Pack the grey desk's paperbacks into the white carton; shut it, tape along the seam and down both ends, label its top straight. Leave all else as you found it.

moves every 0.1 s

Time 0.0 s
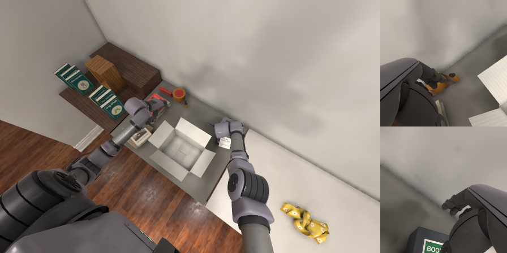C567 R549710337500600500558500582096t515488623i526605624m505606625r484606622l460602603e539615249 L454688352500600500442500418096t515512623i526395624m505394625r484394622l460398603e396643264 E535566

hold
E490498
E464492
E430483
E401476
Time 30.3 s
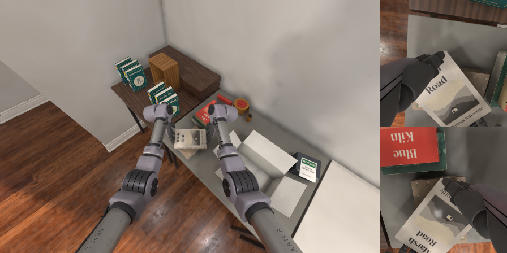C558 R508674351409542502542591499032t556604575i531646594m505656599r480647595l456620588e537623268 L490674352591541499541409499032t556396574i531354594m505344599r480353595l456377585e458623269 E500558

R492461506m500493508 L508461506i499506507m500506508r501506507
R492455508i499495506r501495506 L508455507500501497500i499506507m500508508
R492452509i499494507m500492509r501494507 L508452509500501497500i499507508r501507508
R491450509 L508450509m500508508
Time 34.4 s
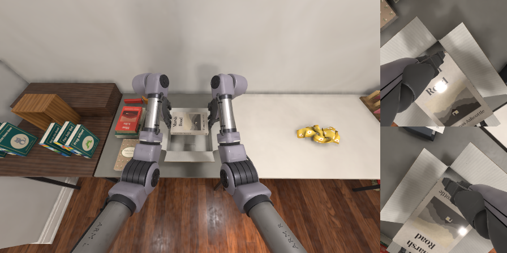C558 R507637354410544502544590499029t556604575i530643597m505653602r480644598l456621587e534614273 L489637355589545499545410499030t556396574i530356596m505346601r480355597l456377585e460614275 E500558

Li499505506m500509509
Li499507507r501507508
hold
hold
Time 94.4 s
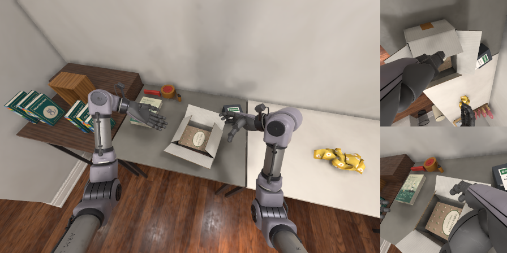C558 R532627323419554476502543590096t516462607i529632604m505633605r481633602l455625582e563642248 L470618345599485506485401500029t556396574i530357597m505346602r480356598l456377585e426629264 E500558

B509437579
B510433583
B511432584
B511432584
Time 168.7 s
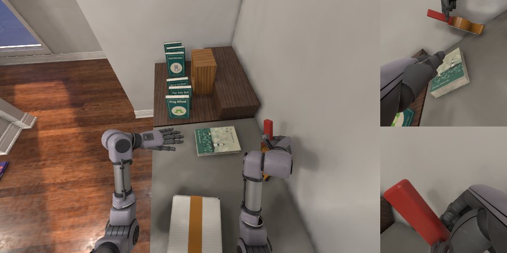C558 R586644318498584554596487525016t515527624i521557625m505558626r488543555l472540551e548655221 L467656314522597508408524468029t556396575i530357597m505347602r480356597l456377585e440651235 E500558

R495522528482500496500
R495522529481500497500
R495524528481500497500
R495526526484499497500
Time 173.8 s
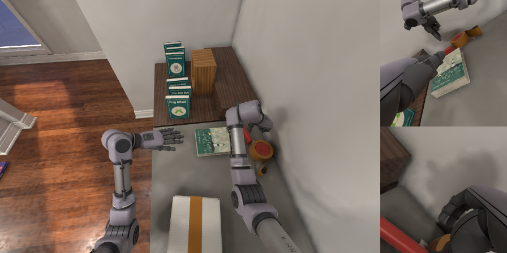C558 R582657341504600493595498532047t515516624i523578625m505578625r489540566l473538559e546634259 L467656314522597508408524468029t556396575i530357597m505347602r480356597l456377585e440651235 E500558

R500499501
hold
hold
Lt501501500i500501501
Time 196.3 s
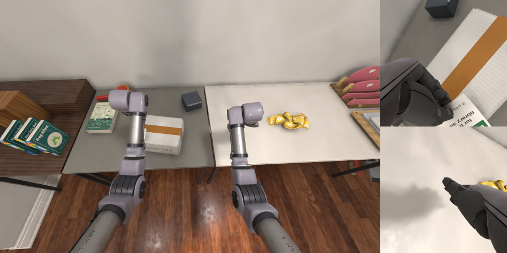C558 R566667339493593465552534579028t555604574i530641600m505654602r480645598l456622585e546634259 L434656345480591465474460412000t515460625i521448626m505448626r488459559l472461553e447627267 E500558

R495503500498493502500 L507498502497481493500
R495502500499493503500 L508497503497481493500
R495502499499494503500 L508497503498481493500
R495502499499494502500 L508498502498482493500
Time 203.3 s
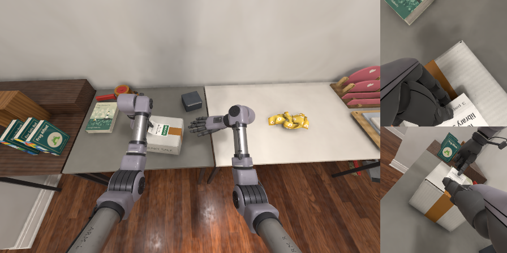C558 R522667339483599502403483515028t555604574i530641600m505654602r480645598l456622585e547634259 L443667353559581497580441485000t515460625i521448626m505448625r488459559l472461553e447624270 E500558

hold
hold
R488503501500499500500
R475507503
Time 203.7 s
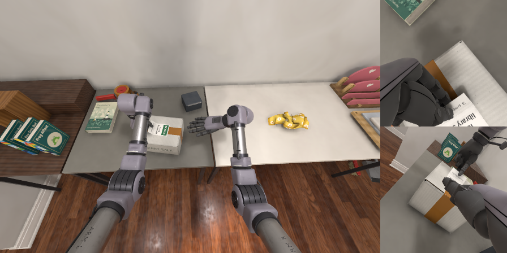C558 R519668340483599502402483514028t555604574i530641600m505654602r480645598l456622585e546634259 L443667353559581497580441485000t515460625i521448626m505448625r488459559l472461553e447624270 E500558

R463510505
R459510506
R457511506
R456511506
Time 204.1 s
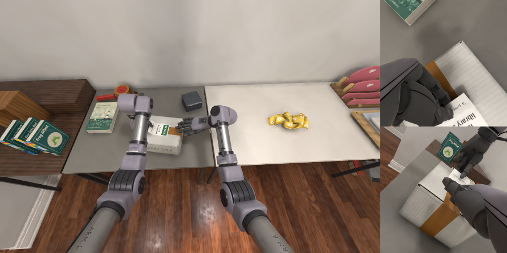C558 R503673342483599502402483514028t555604574i530641600m505654602r480645598l456622585e536630261 L443667353559581497580442485000t515460625i521448626m505448625r488459559l472461553e447624270 E500558

R458512505
R462512505
R473515503
R486516502
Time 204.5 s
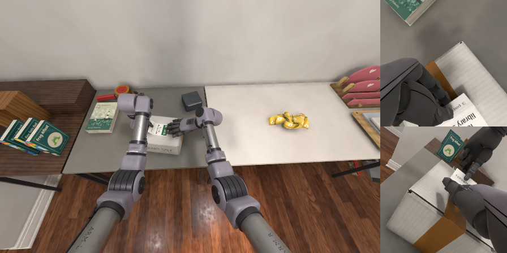C558 R490678344483599502402483514028t555604574i530641600m505654602r480645598l456622585e528625264 L443667354559581497580442485000t515460625i521448626m505448625r488459559l472461553e447624270 E500558

R492516501
R494512501
R496508501i500502497
Ri500502498 Lt502493498
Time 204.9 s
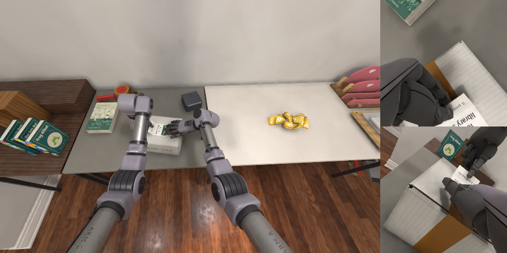C558 R487682345482598503403482514030t555604574i530643598m505655600r480645597l456622585e528623265 L443667353559581497580441485000t515460625i521448626m505448625r488459559l472461553e447624270 E500558

Ri500501498
Ri500501498
Ri500501498m500497503 Lt501495498i500503499m500502499
Ri500501498 Lt500498500i500501500m500501500
Rm500496504 Lt500501500i500499500m500499500
Ri500501497r500499501
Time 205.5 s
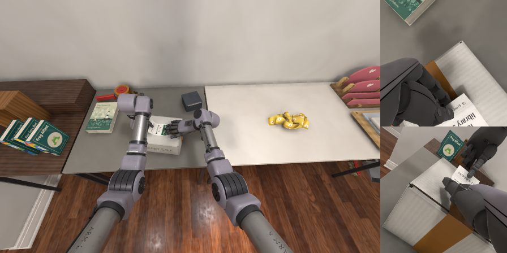C558 R487682345481598503403481514030t555604574i530643597m505655599r480645597l456622585e528623265 L443667353559581497580441485000t515461625i521448626m505448626r488459559l472461553e447624270 E500558

Ri500501497 Lt500501500i500499500m500499500
Ri500501496 Lt500501500i500498500m500499500
Ri500502495m500496505 Lt500503500i500496500m500497500
Ri500503494 Lt500506500i501488501m500494500r500500502l500501502
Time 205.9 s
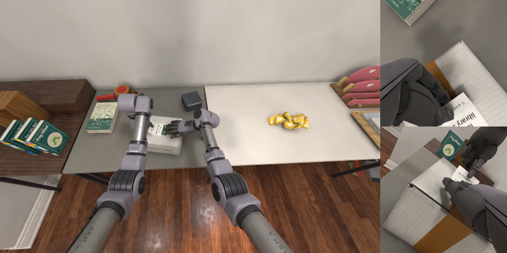C558 R487682345481598503403481514030t555604574i530644595m505655599r480645597l456622585e528623265 L443667353559581497580441485001t515462625i521446626m505445626r488459559l472461553e447624270 E500558

Ri500500501r500499502 Lt500509500i501485500m500491500r500501504l500501504
Ri500500502m500495506 Lt500511499i502483498m500488499r500501505l500501504
Ri500498504m500494507r500498502 Lt500507500i501493499m500489499r500501504l500501504
Ri500498503m500494508r500498502 L499499500i500500499m500491499r500500503
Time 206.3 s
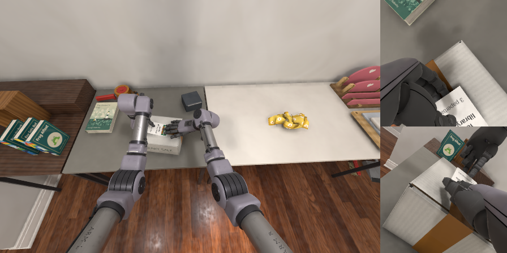C558 R487682345481598503403481514031t555604574i531645594m505655599r480645597l456622585e528623265 L444667354559581497580441485026t515473624i523429625m505434625r489460564l473462558e447624270 E500558

Rm500493508 L498499500t500501500i500504500
Rm500493508 L488495501
Ri500499501m500492508r500498502 L480491502i500501501m500502501
L484493501m500504501
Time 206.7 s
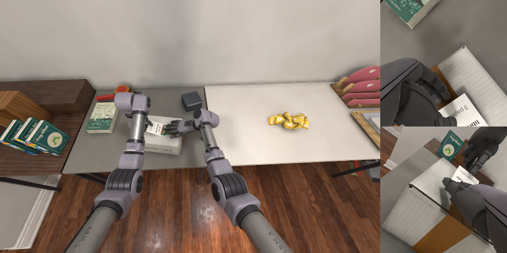C558 R487682345481598503403481514030t555604574i530644596m505655600r480645598l456622585e528623265 L439665354559581497580441485028t515474624i522433625m505428625r489460566l473462559e444623271 E500558

L494498500
L501500499500500500500
Rm500493508 Lm500501500
Rr500499501
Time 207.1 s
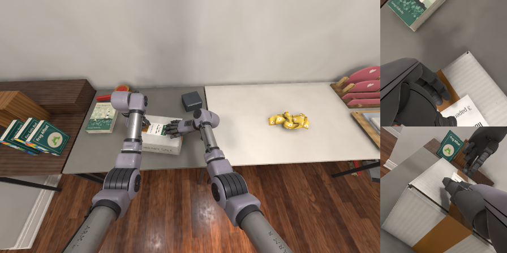C558 R487682345481598503403481514030t555604574i530644597m505654601r480644598l456622585e528623265 L438664354559581497580442485026t515474624i522433626m505432626r489460566l473462559e443623271 E500558

Rm500492509
hold
L501501499
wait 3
R506496497 L515499500499500501500
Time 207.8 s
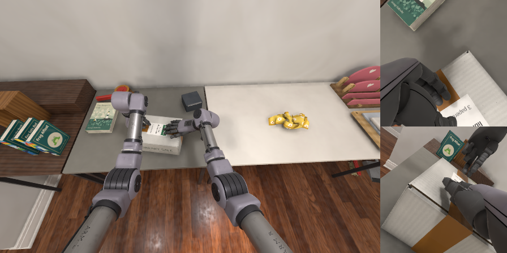C558 R487682345481598503403481514030t555604574i530643597m505654601r480644598l456622585e528623265 L438665354559581497580442485026t515474624i522433626m505432625r489460566l473462559e444623271 E500558

R512488497m500491509 L530498500499501502500
R521483496r500501499 L545497501498501503500
R529481496m500495505 L550497501498501504500
R537482495m500505495 L553496502498501504500
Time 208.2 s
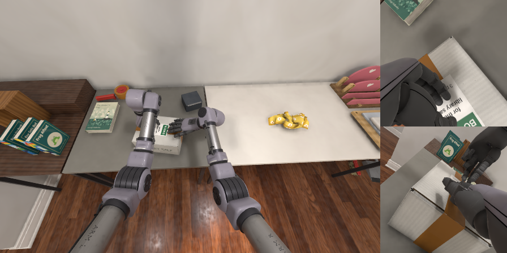C558 R492677344483598503403483514025t555604574i530643597m505646610r480644598l456622585e530627263 L451664354556583495581444486026t515474624i522433626m505432625r489460566l473462559e454621272 E500558

R545484495m500507493 L552498501497501504500
R550488494m500507492 L538504501
R549488494 L521511500
R542490494 L507515500
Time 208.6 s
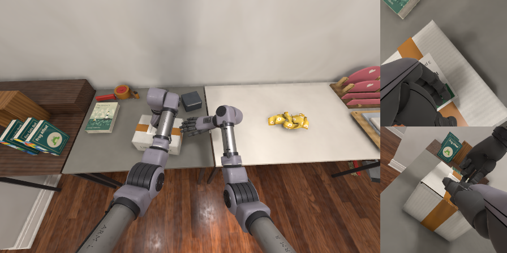C558 R513670341483599503402483514029t555604574i530643597m505653602r480645597l456622585e540633260 L469665354552585492584447486026t515474624i522433626m505433625r489460566l473462559e464616272 E500558

R533491495 L502515499
R520495498 L500509500500500500500
hold
hold
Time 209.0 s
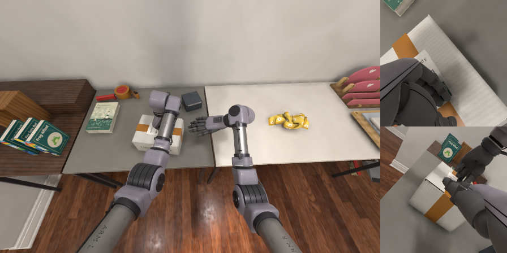C558 R522667340483599503402483514029t555604574i530643597m505653602r480645597l456622585e547634259 L469668354552585492584447486024t515474624i522435625m505434625r489460566l473462559e464616272 E500558

Li500497500
L499502500i500496500m500497500
L491502501
L481502503i500496501m500496501
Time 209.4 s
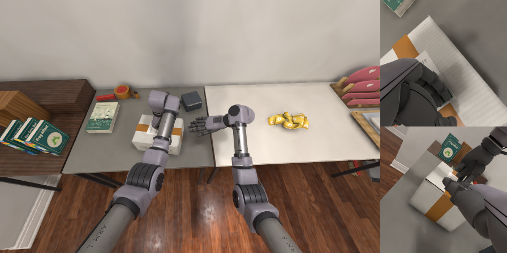C558 R522668340483599502402483514029t555604574i530643597m505653602r480645597l456622585e547634260 L467668355552585492584447486024t515474624i522435624m505435624r489460566l473462559e463616272 E500558

L472501504i500495501
L467501504m500495502
L466502503
L465502503i500495501
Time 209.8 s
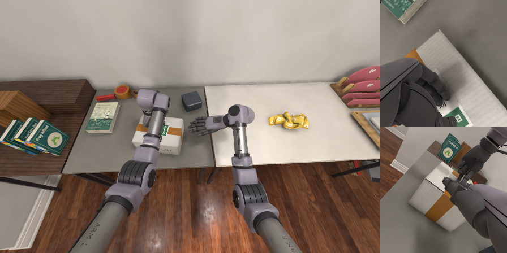C558 R522668340483599502402483514029t555604574i530643597m505653602r480645597l456622585e547634260 L457668357552585492584447486025t515474624i522434625m505434625r489460566l473462559e457616274 E500558

L466501504m500496501
L471499503m500495501
L489494497
L511490489m500497501
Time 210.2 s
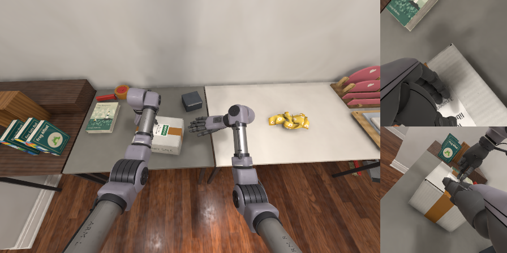C558 R522668340483599502402483514029t555604574i530643597m505653602r480645597l456622585e547634260 L447667357552585492584447486029t515474624i523429626m505429626r489460566l473462559e451615276 E500558

L532492481i500501500m500501500
L543497477i500503499m500503499
L545501476
L541504478i500502500
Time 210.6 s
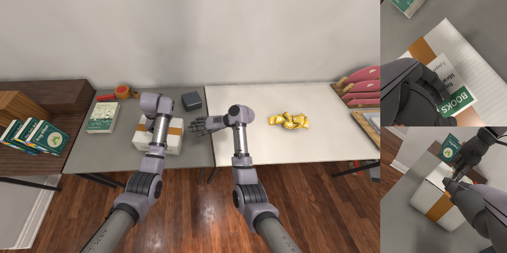C558 R522668340483599502402483514029t555604574i530643597m505653602r480645597l456622585e547634260 L464665348552585492584447486027t515474624i522432625m505432625r489460566l473462559e461623268 E500558

L525509486m500501500
L509512495
L493508501
L484503503
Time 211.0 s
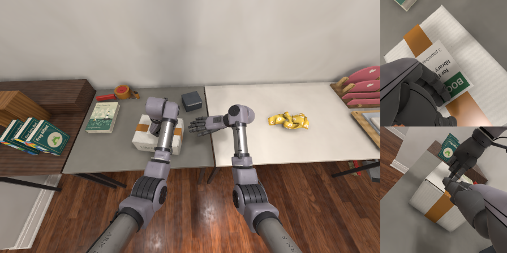C558 R522668340483599502402483514029t555604574i530643597m505653602r480645597l456622585e547634260 L466668346552585492584447486024t515474624i522435625m505435625r489460566l473462559e465626264 E500558

L478502503
R500500499 L473502503
L471502503i500496501m500497501
L470501504m500496501
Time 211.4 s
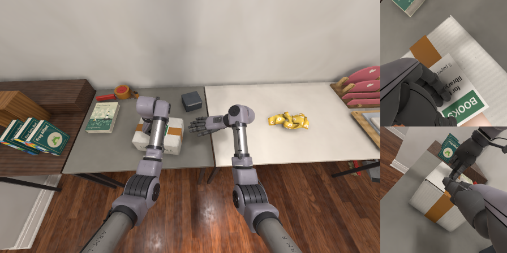C558 R522667340483599502402483514029t555604574i530643597m505653602r480645597l456622585e547634259 L456668347552585492584447486023t515474624i522435625m505435624r489460566l473462559e459626266 E500558

L471501504i500495501
L471501503m500495502
L474502503i500495501
L478502502m500495501
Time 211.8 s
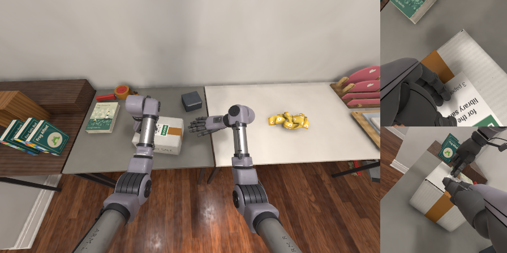C558 R522668340483599502402483514029t555604574i530643597m505653602r480645597l456622585e547634259 L446668349552585492584447486025t515474624i522434625m505434625r489460566l473462559e452626268 E500558

L487502501i500495501m500495501
hold
Li501494500
Li501494501
L499501499
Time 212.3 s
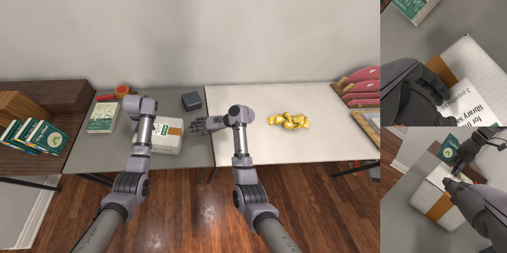C558 R522667340483599502402483514029t555604574i530643597m505653602r480645597l456622585e547634259 L444668349552585492584447486026t515474624i522433625m505433625r489460566l473462559e450625269 E500558

L499492501
L500481503t500502500i501493501m500494501
L504470511t500506500i501493500m500494500
L509465519t500509500i501494499m500494499
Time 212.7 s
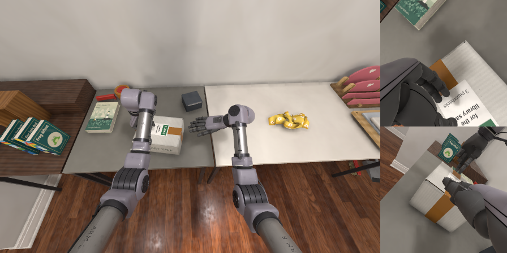C558 R522667339483599502402483514029t555604574i530643597m505653602r480645597l456622585e547634260 L444662351552585492584447486034t515476624i523426626m505427626r489460566l473462559e450622271 E500558

L515463526t500511500i501494499m500493499
L517463530t500511500i501493500m500492500
L517466529m500494500
L514472524
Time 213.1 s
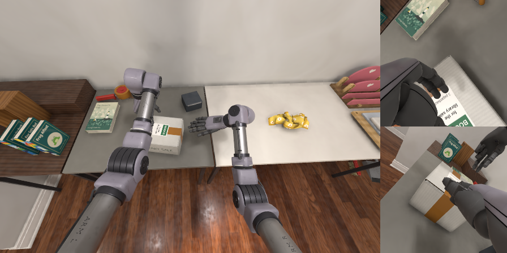C558 R522667340483599502402483514029t555604574i530643597m505653602r480645597l456622585e547634259 L452646363552585492584447486056t515489624i524417626m505417625r489460566l473462559e453604281 E500558

L508484513
L503495504
hold
L500500500
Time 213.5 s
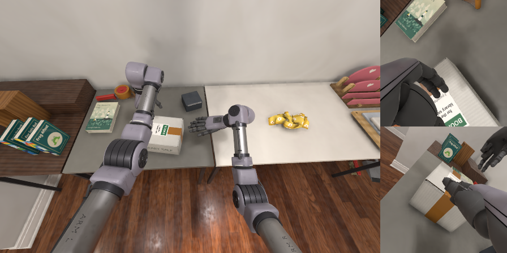C558 R522668339483599502402483514029t555604574i530643597m505653602r480645597l456622585e547634260 L453643365552585492584447486057t515489624i524417626m505417625r489460566l473462559e454596284 E500558

hold
hold
L499500501
hold
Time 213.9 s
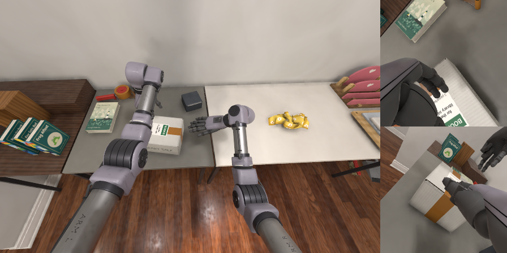C558 R522668339483599502402483514029t555604574i530643597m505653602r480645597l456622585e547634260 L453643366552585492584447486057t515489624i524417626m505417625r489460566l473462559e454596284 E500558

L499499501
hold
hold
hold
R509492497 L490494499t500503500i500497500m500497500
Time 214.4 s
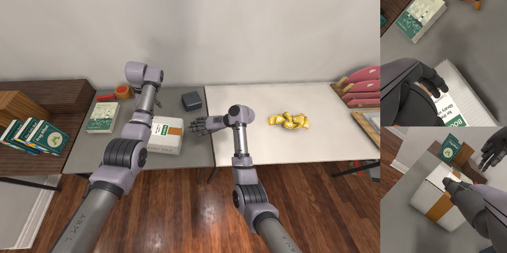C558 R522667339483599502402483514029t555604574i530643597m505653602r480645597l456622585e547634260 L453643366552585492584447486057t515489624i524417626m505417625r489460566l473462559e454596284 E500558

R519484493 L480488499t500507500i501494500m500494500
R528476490 L470482499t500510500i501491500m500491500
R531473488 L467480498t500511500i501489500m500489500
R534471487 L463477498t500511500i501489500m500489500
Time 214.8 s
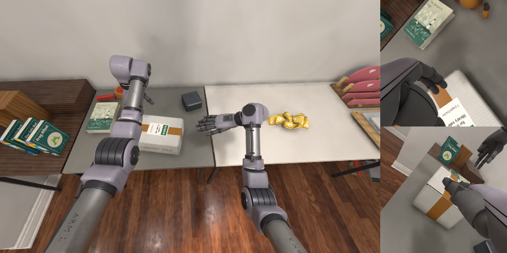C558 R534657335483599503402483514029t555604574i530643597m505653602r480645597l456622585e554636258 L440635365552585492584447486080t515501624i525405626m505406625r489460566l473462559e448595285 E500558

R532472487 L465478498t500511499i501489499m500489500
R529475489 L469481498t500509499m500490500
R524479491 L474485499i501495499
R515488495 L484491499
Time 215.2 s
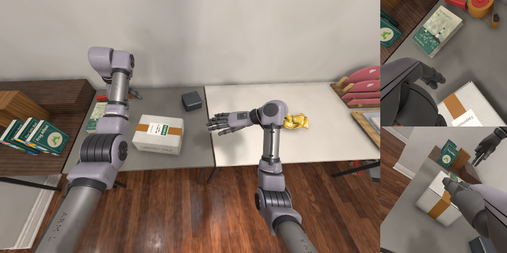C558 R545648331483599503402483514029t555604574i530643597m505653602r480645597l456622585e566636256 L428628365552585492584447486096t515511623i526395625m505394626r489460566l473462559e441592286 E500558

R505496498
hold
hold
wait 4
L501500500
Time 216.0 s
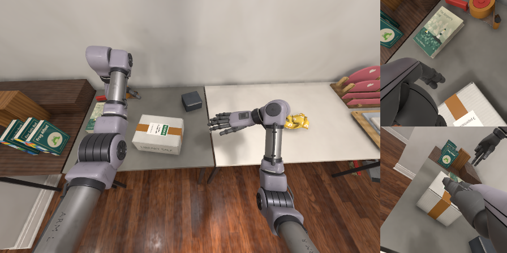C558 R545648330483599502402483514029t555604574i530643597m505653602r480645597l456622585e567635256 L428628365552585492584447486096t515512623i526395624m505394626r489460566l473462559e440591286 E500558

hold
hold
hold
hold
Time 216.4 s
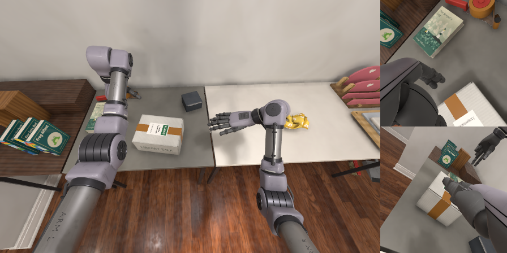C558 R545648330483599502402483514029t555604574i530643597m505653602r480645597l456622585e567635256 L428628365552585492584447486096t515512623i526395624m505394626r489460566l473462559e440591286 E500558

hold
hold
hold
hold
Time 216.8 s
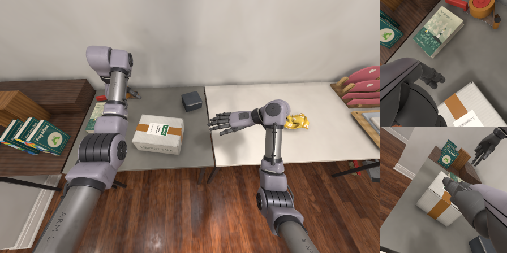C558 R545648330483599502402483514029t555604574i530643597m505653602r480645597l456622585e567635256 L428628365552585492584447486096t515512623i526395624m505394626r489460566l473462559e440591286 E500558

done
